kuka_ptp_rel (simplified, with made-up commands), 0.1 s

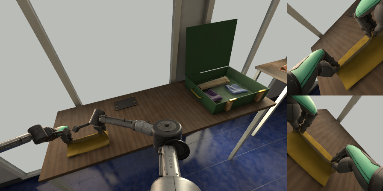R joints 73 28 -85 78 50 -57 47, 597 -59 58, -5 0 -100, 97 23 -5, 0, tips 15 41 124, 23 50 126, 3 46 125, -13 47 122, -28 88 110. L joints 96 31 -119 81 67 -40 58, 597 115 55, -7 0 -100, -98 18 6, 0, tips 16 -41 125, 24 -49 125, 8 -49 127, -12 -47 122, -28 -88 110. Torso joints 324. Base. Camera 54 -214 700, 75 -18 -63, -29 -95 -8

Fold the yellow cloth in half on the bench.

R: PTP_REL {A1 0.00, A2 -0.02, A3 0.00, A4 -0.05, A5 0.03, A6 0.02, A7 -0.04}
R: GRIP(0.4)
L: PTP_REL {A1 -0.02, A2 -0.03, A3 0.02, A4 -0.06, A5 0.03, A6 0.00, A7 -0.04}
